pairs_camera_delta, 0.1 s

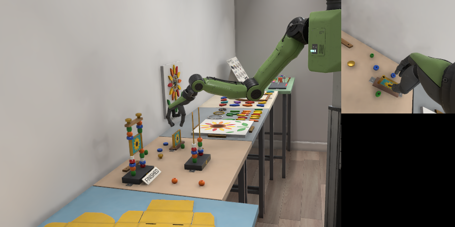R 29 49 1735, 5 98 19, -91 -3 40, 30, tips 15 24 124, 23 69 126, 6 69 125, -10 40 66. Base. Camera 554, -6 -97 -22

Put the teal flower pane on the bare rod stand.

position x=-3 y=+13 z=+14 rotation rx=+1.1 ry=-0.5 rz=-0.2 grip=-4 thumb thumb_x=+0 thumb_y=+1 thumb_z=+0 index index_x=+0 index_y=-1 index_z=+0 middle middle_x=+1 middle_y=+0 middle_z=+0 ring ring_x=+0 ring_y=-1 ring_z=+0 | base forward=+0 left=+0 turn_left=+0.0
